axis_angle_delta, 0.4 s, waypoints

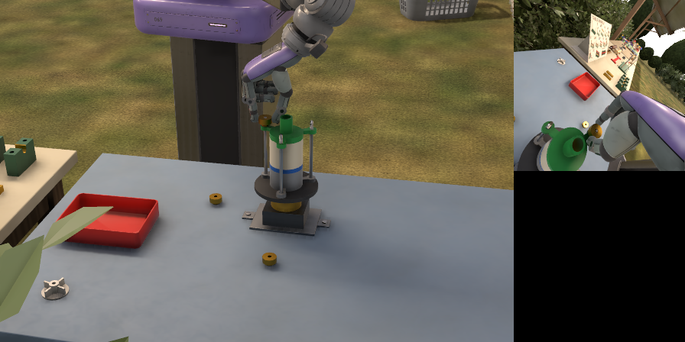R 546 359 1001, 0 1 -100, 24 -97 -1, 7, tips 15 29 123, 15 65 123, 6 37 87, -9 32 79, -18 32 70. Base. Camera 1735 777 1561, -83 -30 -47, -33 94 -2

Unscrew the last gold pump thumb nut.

position: 0.0 0.0 0.0; rotation: -0.04 0.02 1.00 11.3; gripper: 0.0; thumb: 0.3 2.4 -0.9; index: 0.3 -2.3 -0.6; middle: 0.1 -0.4 -0.7; ring: 0.0 -0.2 -0.7; little: 0.3 -0.1 -0.7
base: 0.0 0.0 0.0
